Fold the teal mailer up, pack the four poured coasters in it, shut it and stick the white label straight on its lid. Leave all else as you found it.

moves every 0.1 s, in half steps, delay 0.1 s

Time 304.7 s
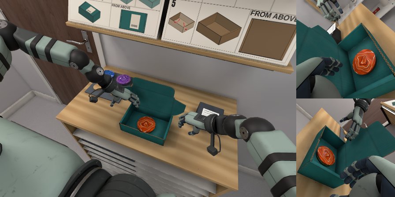C548 R541627325487598512430483569032t512517604i517561605m503561605r490562602e563563239 L472630359500600500400500504081t512520598i518401598m503401600r489401597e381554364

L402500541500498500500
L413500556502490498500
L430500574506482496500e433516477
L460502584508474494500e461520488
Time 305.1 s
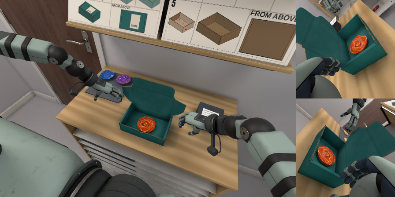C548 R541627325487598512430483569032t512517604i517561605m503561605r490562602e563563239 L453630370502600501400502499081t512520598i518401598m503401600r489401597e362556359

L490506587508468492500e492518500
L514504585510466492500e512516509
L524504581512464491500e529512515
L528502579511464489500e535512516
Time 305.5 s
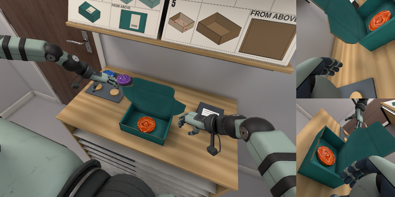C548 R541627325487599512430483569032t512517604i517561605m503561605r490562602e563563239 L452631389507599509403509476081t512520598i518401598m503401600r489401597e364560361

L528502579511466489500e535518516
L528502579511466489500e543518518
L528504579511464487500e543520516
L528504579511464487500
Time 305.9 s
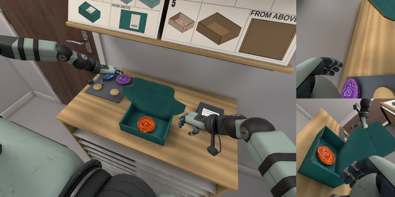C548 R541627325487599512430483569032t512517604i517561605m503561605r490562602e563563239 L459632407511598518414519453081t512520598i518401598m503401600r489401597e372563364

L530502579511466489500
L530502579511466489500
L526502573511468489500
L514502543508480494500
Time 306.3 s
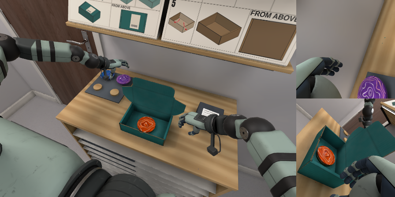C548 R541627325487598512430483569032t512517604i517561605m503561605r490562602e563563238 L466633424513595528430529435081t512520598i518401598m503401600r489401597e384567367

L505498514504492498500
hold
hold
hold
